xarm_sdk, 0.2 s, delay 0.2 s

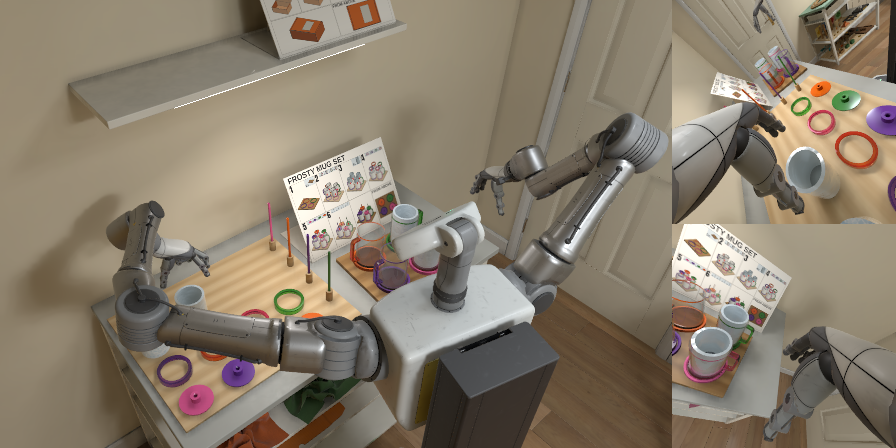R 489 -464 270, 0 0 -100, 100 0 0, 104, tips 9 -10 133, 25 112 135, 7 113 135, -11 113 131. L 612 446 205, 0 0 -100, -9 100 0, 102, tips 9 8 133, 25 -110 135, 7 -110 135, -11 -44 71. Base. Camera -547 536 1320, 69 -33 -64, -42 -91 1
right.set_servo_cartesian([488.8, -463.6, 269.8, -179.9, 0.0, 90.0])
right.set_gripper_position(850)
right.move_thumb(8.8, -9.9, 133.1)
right.move_index(24.9, 112.2, 134.9)
right.move_middle(6.5, 112.7, 135.3)
right.move_ring(-11.4, 113.1, 131.3)
left.set_servo_cartesian([611.9, 446.2, 204.5, 179.9, 0.0, -174.7])
left.set_gripper_position(832)
left.move_thumb(9.1, 7.8, 133.5)
left.move_index(25.4, -110.0, 135.3)
left.move_middle(7.0, -109.8, 135.2)
left.move_ring(-10.7, -43.7, 71.1)
base.move(0.0, 0.0, 0.0)

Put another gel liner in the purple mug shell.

right.set_servo_cartesian([488.7, -463.7, 269.9, -179.9, -0.1, 90.0])
left.set_servo_cartesian([612.4, 445.7, 164.2, 179.9, 0.0, -174.7])
left.set_gripper_position(831)
left.move_thumb(8.9, 7.6, 133.5)
left.move_index(25.3, -109.4, 135.4)
left.move_ring(-10.7, -44.0, 70.4)
